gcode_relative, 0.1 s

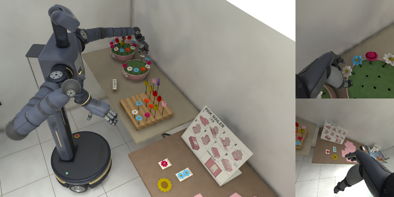R 330 -460 496, 0 0 -100, 100 0 0, 96, tips 15 -12 123, 21 106 124, 4 106 125, -13 107 122, -28 104 102. L 515 640 128, -14 -26 -95, -85 -47 26, 38, tips 15 -10 125, 15 -83 126, 7 -44 74, -10 -41 64, -21 -39 59. Base. Camera 486 -1147 1321, 4 71 -70, 100 0 7

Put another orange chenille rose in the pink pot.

T2 G91 G1 X-5.1 Y-18.6 Z8.1 A0.5 B-0.2 C1.2 S38.0
